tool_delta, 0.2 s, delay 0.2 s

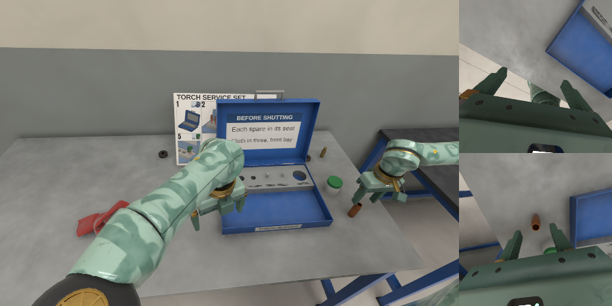R 485 584 417, 0 100 0, -99 0 -12, 56. L -3 499 291, 0 100 0, 89 0 45, 110. Base. Camera 688, 4 69 73, 100 -5 0

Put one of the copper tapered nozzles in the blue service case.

R500500509500500500500 L500500500
